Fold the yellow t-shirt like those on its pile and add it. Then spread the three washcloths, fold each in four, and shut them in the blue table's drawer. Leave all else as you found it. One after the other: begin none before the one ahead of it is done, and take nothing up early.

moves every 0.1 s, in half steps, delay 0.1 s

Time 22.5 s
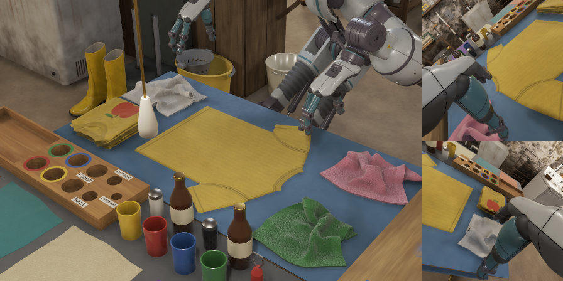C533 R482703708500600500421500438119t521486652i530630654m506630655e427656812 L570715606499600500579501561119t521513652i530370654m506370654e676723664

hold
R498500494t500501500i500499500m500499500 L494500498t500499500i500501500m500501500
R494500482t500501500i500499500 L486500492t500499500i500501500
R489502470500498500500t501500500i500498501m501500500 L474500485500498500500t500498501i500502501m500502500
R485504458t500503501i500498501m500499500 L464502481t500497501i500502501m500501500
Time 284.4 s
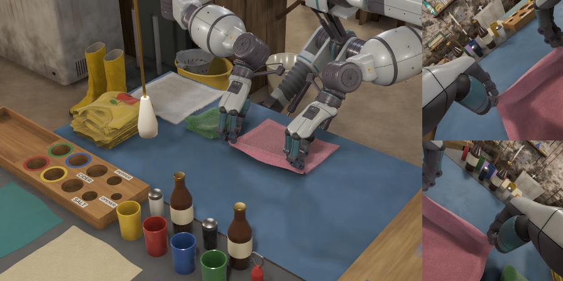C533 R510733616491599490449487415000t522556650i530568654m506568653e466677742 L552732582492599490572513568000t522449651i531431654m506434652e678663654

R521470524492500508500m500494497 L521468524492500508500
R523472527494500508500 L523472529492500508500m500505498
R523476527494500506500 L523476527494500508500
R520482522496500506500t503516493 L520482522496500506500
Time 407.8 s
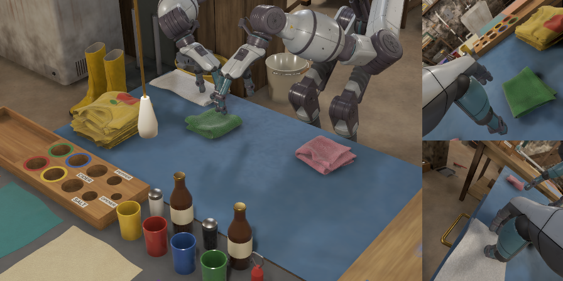C533 R492742698502600498575497434037t521529654i530587654m506587654e476698824 L512719641500600500571500570110t521507653i530377655m506377654e629710695

R500502500 L500500500
R500506500
R500508500
R500508500
hold
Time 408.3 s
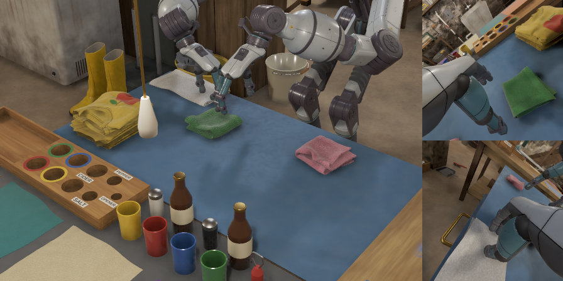C533 R492743698502600498575497434038t521529653i530587654m506587654e476698824 L512719641500600500571500570110t521507653i530377655m506377654e629710695

Rm499500501
hold
R500508500i500501500
hold
Rt500501500i500499500m500498500
Rt500504500i500498500
R498508500t501510498i500494499m500496499
Rt501517496i500490498m501494498
Rt502518496i500489498m501494498
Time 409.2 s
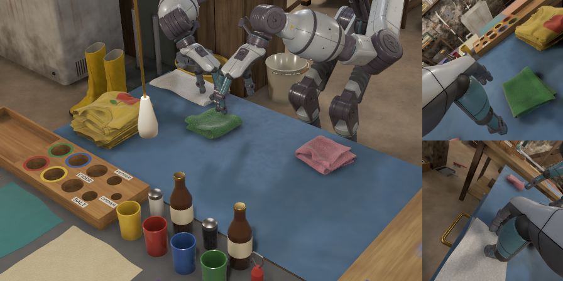C533 R492743698502600498575497434030t522534652i530583654m505584654e476698824 L512719641500600500571500570110t521507653i530377655m506377654e629710695

R498506502t501515496i500491497m500494498
Rt501512497i500492498m500494499
R498506502i500494499
R498506502t500505499
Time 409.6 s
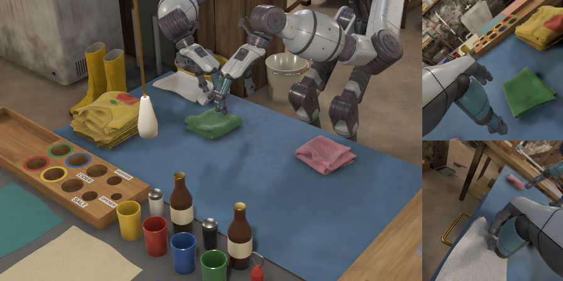C533 R492744698502600498575497434008t523548649i530574652m506578652e476699825 L512719641500600500571500570110t521507653i530377655m506377654e629710695

Rt500502500i500497500m500498501
Rt500499501i500499500
R498508500t499497502i500500501m500499501
Rt499496502i500501501
R498508502t499495502i500502501m500500501
Rt499493502m500501501
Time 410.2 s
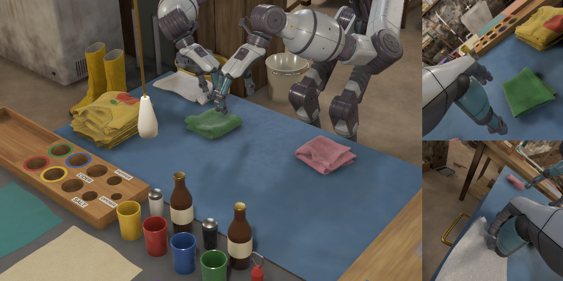C533 R492744699502600498575497434009t522546651i530574654m506576654e476699825 L512719641500600500571500570110t521507653i530377655m506377654e629710695

Rt499493502i500503501
R496508502t499496502i500502501m500500501
R496508504t500499500i500501500
Rt501508498i500495499m500497499
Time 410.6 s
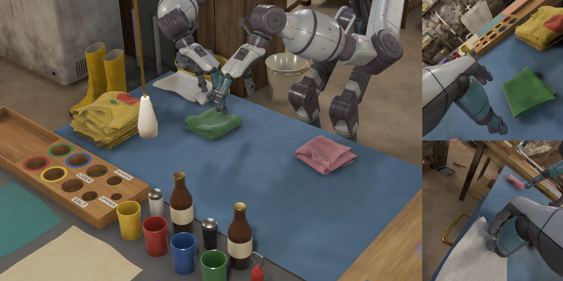C533 R492743699502600498575497434013t521543653i530576654m506577655e476699825 L512719641500600500571500570110t521507653i530377655m506377654e629710695

R496510502t502518494i500488496m500493497
R496508502t503523492i500484495m500491497
hold
R498508502
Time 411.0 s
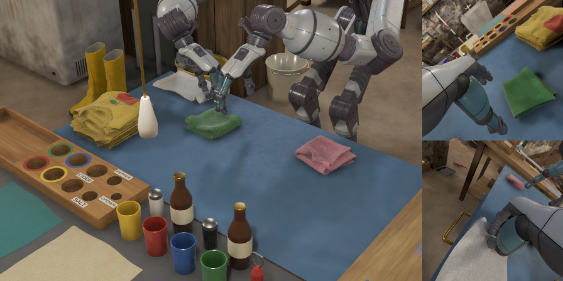C533 R491744699502600498575497434003t522549651i530572654m506574654e476699825 L512719641500600500571500570110t521507653i530377655m506377654e629710695

R498508502t502519492i499486495m500493497
R496506504t502520492m500492497
R496508502
hold
Ri500485494
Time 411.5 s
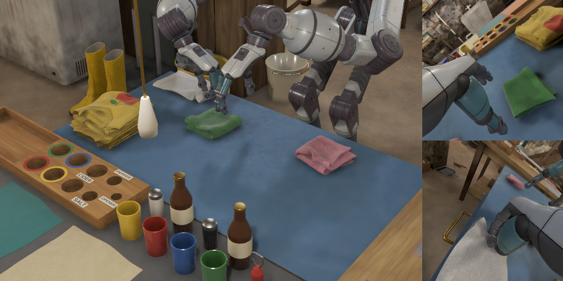C533 R491744700502600498575497434003t522549651i529573654m505573654e476699826 L512719641500600500571500570110t521507653i530377655m506377654e629710695

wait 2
R498494502498500498500
R494480504496500496500
R492470508494498494500m501493497
R490464510494498494500
